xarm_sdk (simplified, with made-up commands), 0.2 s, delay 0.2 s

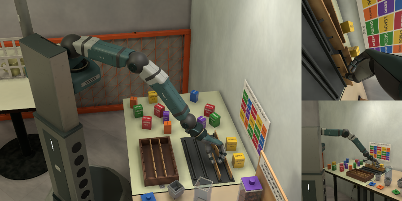R 276 -713 58, -30 -43 -85, 78 -62 4, 13, tips 15 33 125, 21 61 126, 4 61 125. Base. Camera -827 -1345 1356, 58 55 -60, 68 -73 -2
arm.set_servo_cartesian([276.5, -712.5, 58.2, 177.6, 31.7, 50.4])
arm.set_gripper_position(114)
arm.move_thumb(14.8, 33.0, 124.8)
arm.move_index(21.0, 60.9, 125.5)
arm.move_middle(4.1, 60.7, 125.4)
base.move(0.0, 0.0, 0.0)

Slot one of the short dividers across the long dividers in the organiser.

arm.set_servo_cartesian([276.3, -712.0, 39.2, 177.5, 31.5, 50.3])
arm.set_gripper_position(115)
arm.move_thumb(14.7, 33.0, 124.8)
arm.move_index(21.0, 61.0, 125.0)
arm.move_middle(4.2, 60.8, 125.4)
base.move(-0.3, 0.0, 0.0)
